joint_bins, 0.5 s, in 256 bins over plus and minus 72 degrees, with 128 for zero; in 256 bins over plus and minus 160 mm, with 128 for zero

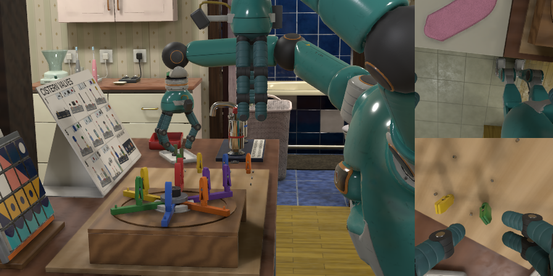R joints 124 92 -100 79 108 -88 -21, 529 -480 91, -1 0 -100, 86 52 -1, 36, tips 0 -27 145, 12 26 146, -12 26 146. L joints 169 94 -97 108 -48 116 -35, 344 296 324, 0 0 -100, 0 -100 0, 126, tips 0 75 145, 12 -74 147, -12 -74 147. Torso joints 392. Base. Camera 353 1223 466, 6 -98 -20, -100 -6 -2

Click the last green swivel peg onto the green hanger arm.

123 129 127 132 128 134 138 42 128 132 128 128 125 128 128 124 128 128 128 128 128 128 128 128 255 128 128 128 128 128 128 128 128 128 128 128 128 128
